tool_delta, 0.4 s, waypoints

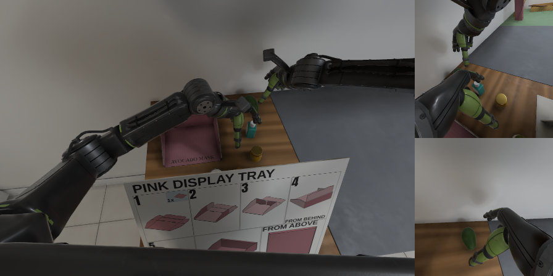R 205 441 508, -31 93 21, 39 -8 92, 96, tips 16 -12 123, 24 105 124, 6 106 126, -10 40 66, -22 39 60. L 126 466 338, 36 89 -28, -61 0 -79, 96, tips 15 13 123, 24 -106 124, 6 -107 125, -10 -41 66, -21 -39 60. Base. Head 2 56. Camera 575, 0 83 56, 100 0 0

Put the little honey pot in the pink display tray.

R500500500500500500474t499517501i500484501m500483499r500500500l500500500 L503499546500500500478t500484502i500516501m500517500r500501500l500500500 B500500500
